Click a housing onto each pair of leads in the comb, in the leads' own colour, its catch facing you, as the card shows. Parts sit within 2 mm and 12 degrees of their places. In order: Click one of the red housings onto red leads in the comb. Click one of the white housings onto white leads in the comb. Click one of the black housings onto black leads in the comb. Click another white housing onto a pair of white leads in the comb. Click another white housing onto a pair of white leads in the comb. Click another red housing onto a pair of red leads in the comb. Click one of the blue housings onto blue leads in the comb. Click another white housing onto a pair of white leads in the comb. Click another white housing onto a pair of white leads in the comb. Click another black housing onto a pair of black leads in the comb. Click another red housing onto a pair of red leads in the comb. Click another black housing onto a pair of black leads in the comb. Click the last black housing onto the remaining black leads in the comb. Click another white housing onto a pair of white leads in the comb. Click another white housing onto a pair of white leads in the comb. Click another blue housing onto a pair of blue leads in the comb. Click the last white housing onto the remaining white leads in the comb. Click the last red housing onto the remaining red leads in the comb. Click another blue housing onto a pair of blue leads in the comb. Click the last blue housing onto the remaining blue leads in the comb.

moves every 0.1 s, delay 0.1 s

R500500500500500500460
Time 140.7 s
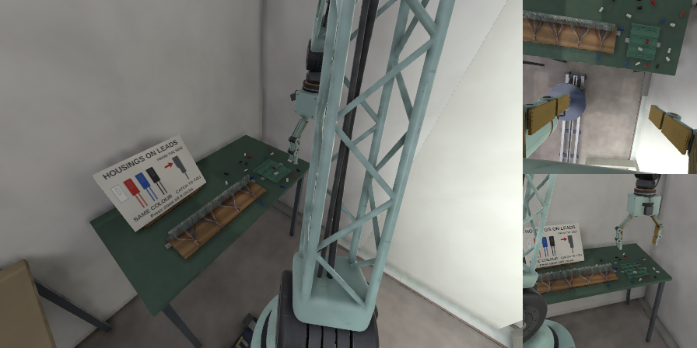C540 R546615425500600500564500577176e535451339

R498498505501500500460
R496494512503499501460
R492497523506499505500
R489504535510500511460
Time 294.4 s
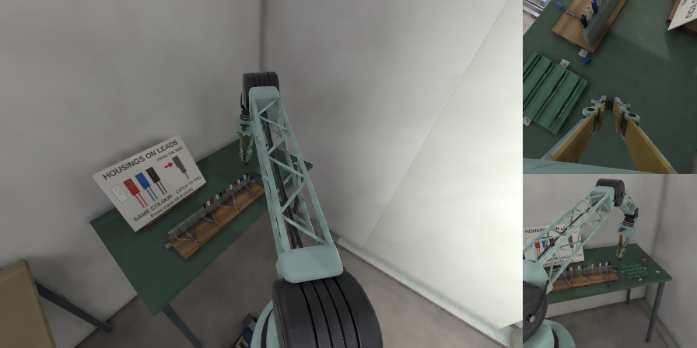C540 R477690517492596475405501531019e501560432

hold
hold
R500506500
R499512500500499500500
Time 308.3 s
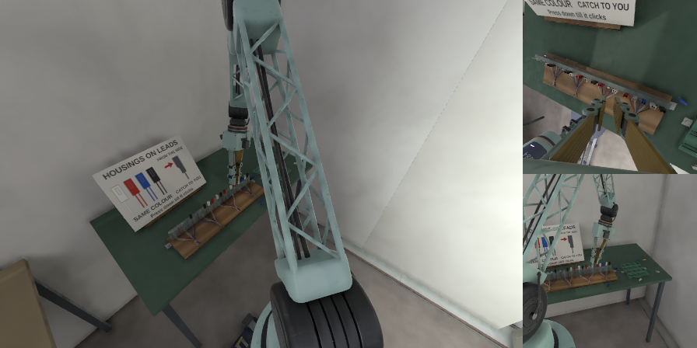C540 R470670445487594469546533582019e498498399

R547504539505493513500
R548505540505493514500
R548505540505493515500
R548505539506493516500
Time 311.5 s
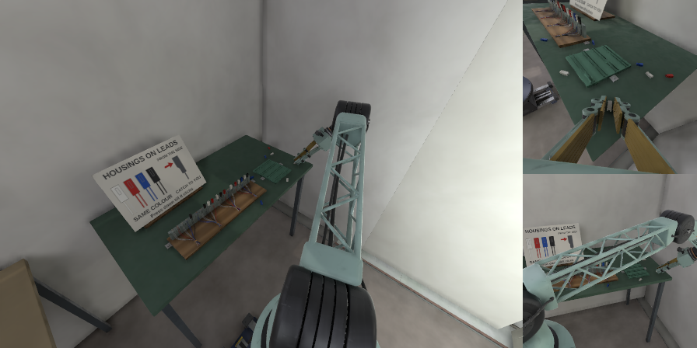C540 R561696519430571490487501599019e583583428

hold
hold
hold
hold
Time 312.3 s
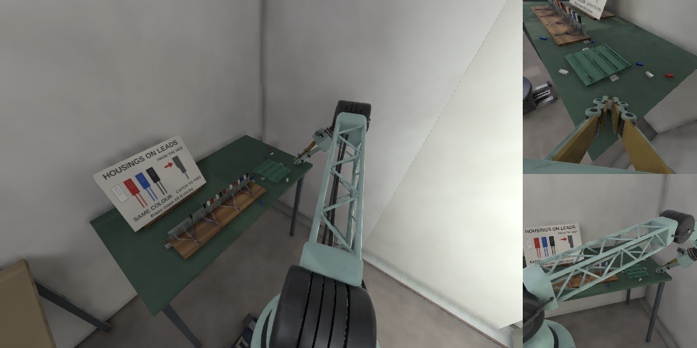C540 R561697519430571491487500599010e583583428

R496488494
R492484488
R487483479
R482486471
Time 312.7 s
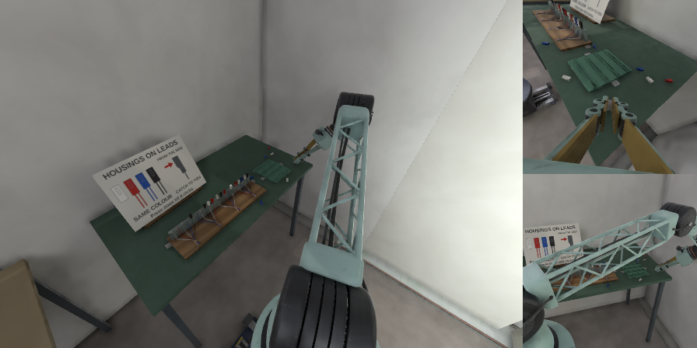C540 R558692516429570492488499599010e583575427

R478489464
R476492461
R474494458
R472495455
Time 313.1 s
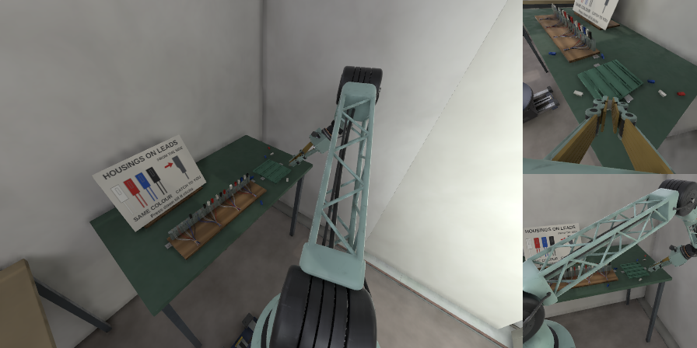C540 R549688501429570493489498599010e579554423

R470497451
R468499448
R466502446498497500500
R466504447
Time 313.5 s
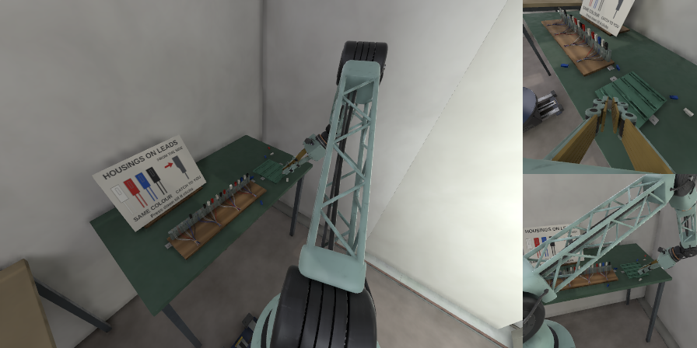C540 R537687481429571494489498599010e574536418

R469508451
R474510457
R481512469498498500500
R487514480
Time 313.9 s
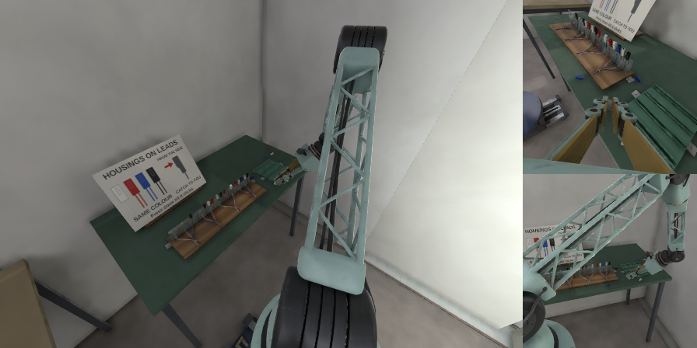C540 R525691461430571492488498599010e569527415

R493515490
R497513497
R500508500
R501505500
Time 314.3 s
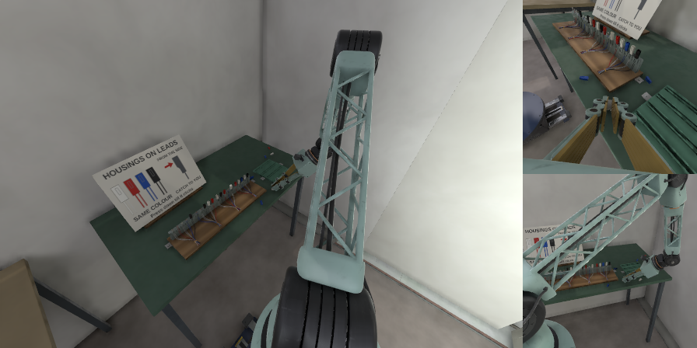C540 R522696458430570490486500599010e567530417

hold
R500501500500500500510
R500500500500500500509
hold
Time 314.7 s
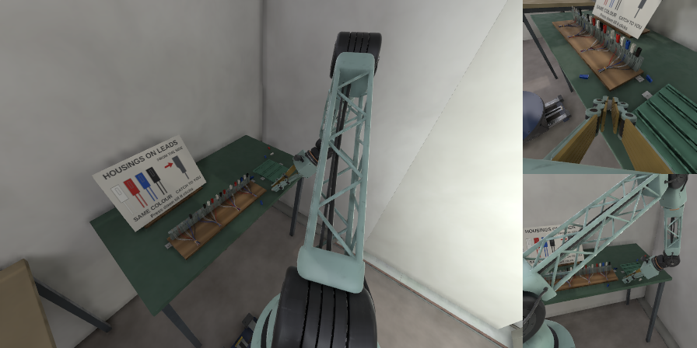C540 R522697458430570490486500599010e567531417

hold
hold
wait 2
R500500500499500503500
R501499500499500506500
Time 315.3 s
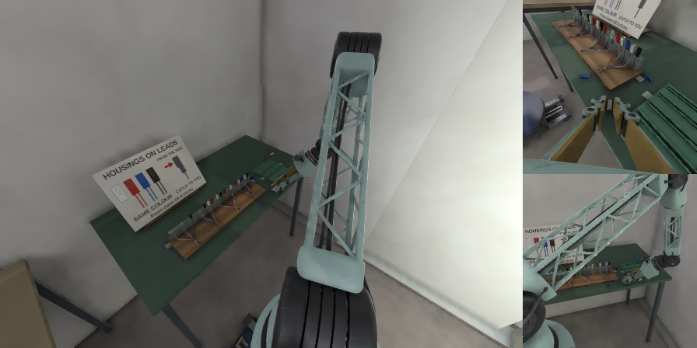C540 R522697458430570490486500599019e567531417

R503500501499500509500
R503500500499500511500
R503501501499500510500
R502502500499501507500
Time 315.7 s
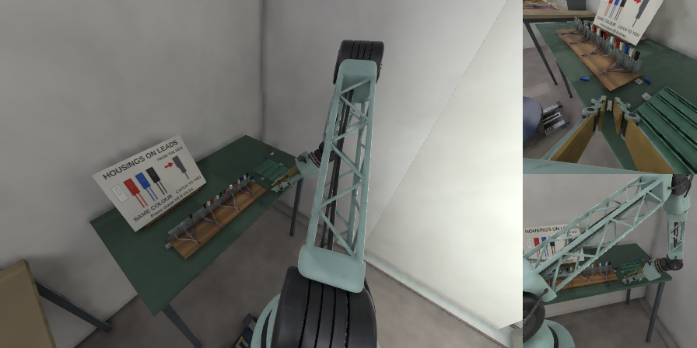C540 R523697458423563489486500599019e572537419

R500501501500501504500
hold
R500501500500500501500
hold
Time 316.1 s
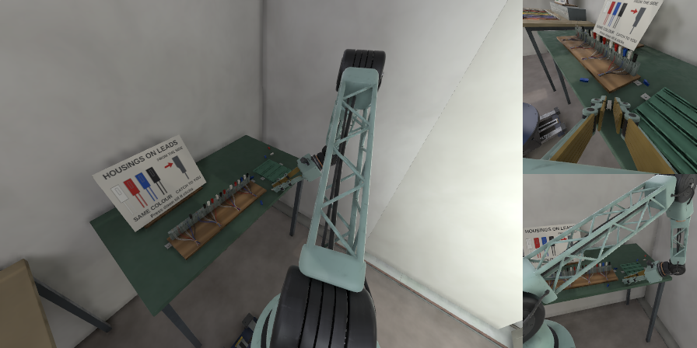C540 R523697458419558489486500599019e575542420

R500500500500500500481
hold
hold
hold
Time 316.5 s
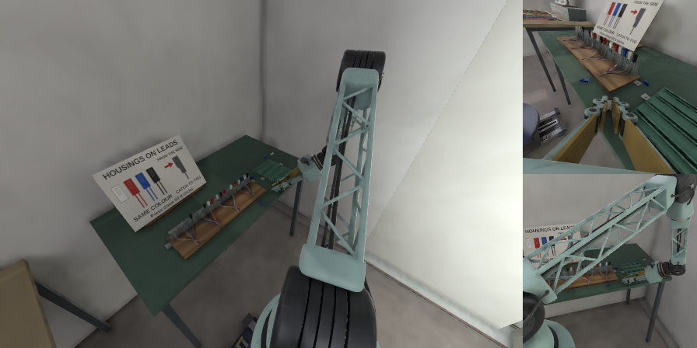C540 R524697458419557489486500599010e576542420

hold
R500497500
R500493499
R496485498499500498500
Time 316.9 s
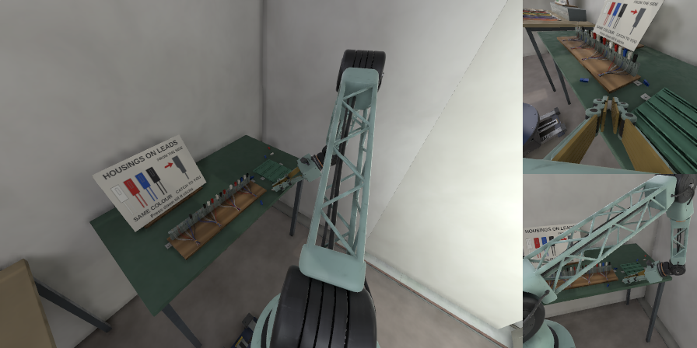C540 R523697458419557489486500599010e576542420

R491479496498500495500
R481474493494500488500
R471472488490501481500
R461473484487502476500
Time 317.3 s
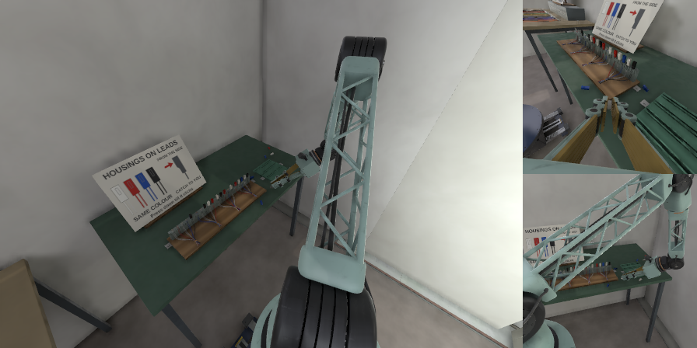C540 R520689456423562488488504599010e569531417

R456476481487503474500
R452479480488504474500
R451481478489505475500
R449484477490506477500
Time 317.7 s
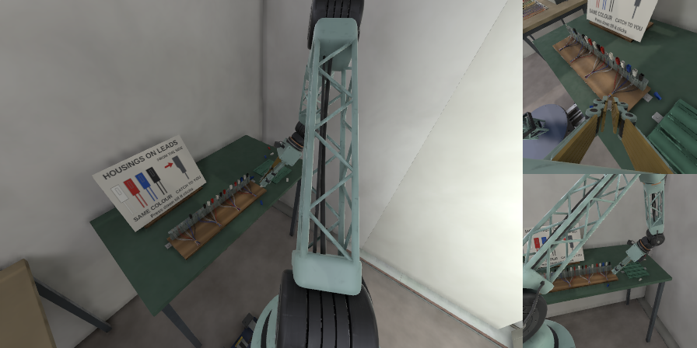C540 R503679449445581480498523597010e542508409

R448485476491507479500
R448487476492508480500
R447488474493509481500
R447491474493509481500
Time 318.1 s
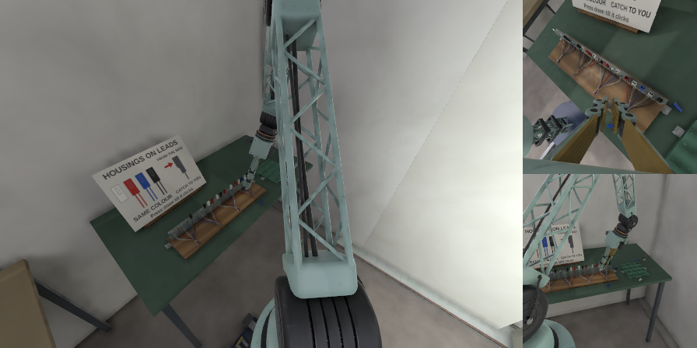C540 R483673439470592474518532593010e514495400

R447492474493509481500
R448493474493509480500
R449495474494508480500
R450497476495508479500
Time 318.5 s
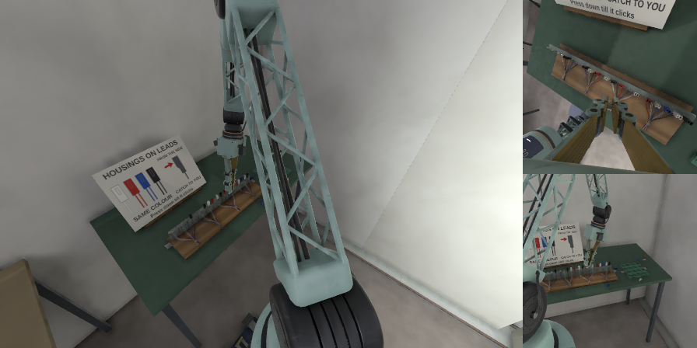C540 R461670428492595468539532586010e489492392

R452500476496508478500
R454501476497507477500
R458503478499505477500
R463505481500504478500
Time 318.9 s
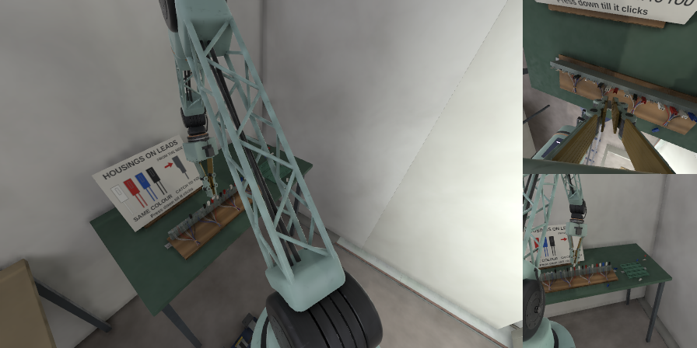C540 R441669419518591464556521580010e463498386

R471506484500504481500
R479507489501503485500
R487508493500501491500
R493508495500501495500
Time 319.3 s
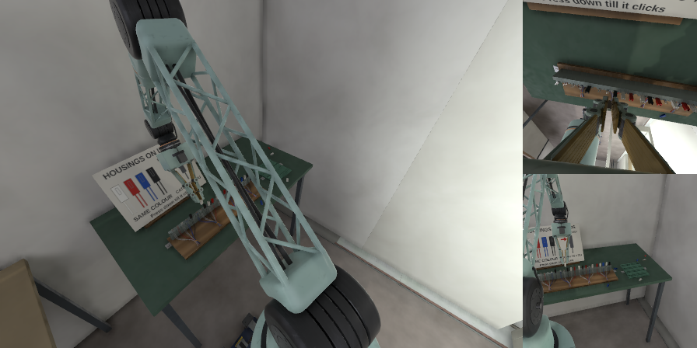C540 R429670412540584464564503577010e443510382

R497505498
R499502499
hold
hold
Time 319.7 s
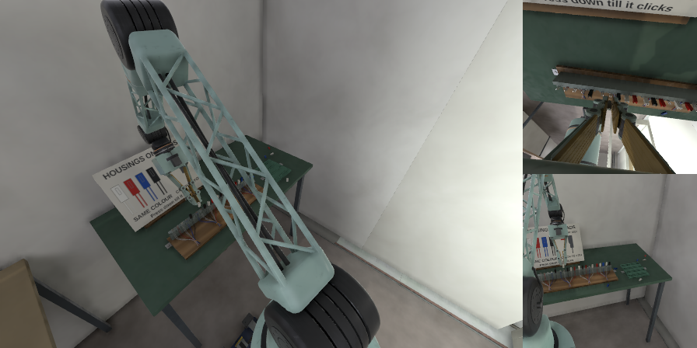C540 R427672411544582463564500577010e438514382

R501504500501499500500
R500508499501499499500
R500509499501499499500
R500508500
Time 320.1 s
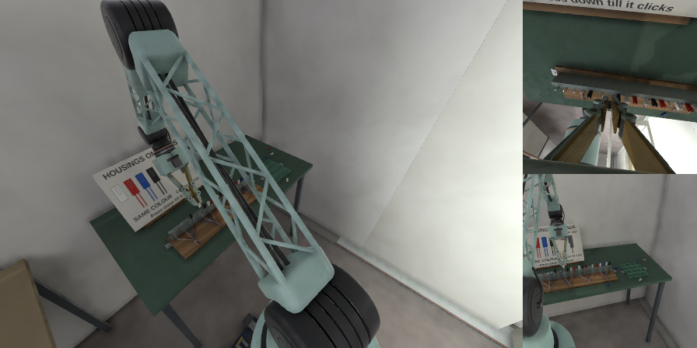C540 R427674411544582464564499577010e438514382

R500506500
R500506500
hold
R500501500
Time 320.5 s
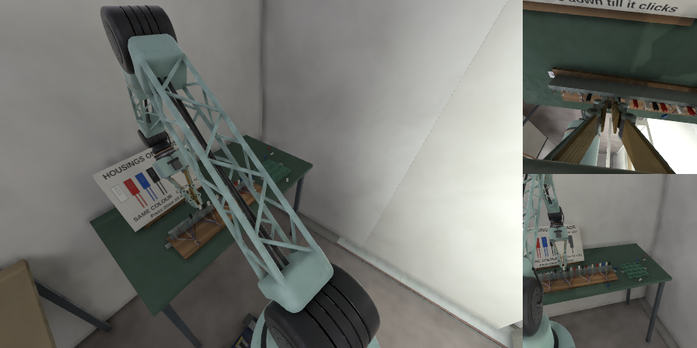C540 R427677411545582465563498577010e437516383

hold
hold
R500505500
R500510500
R500514500
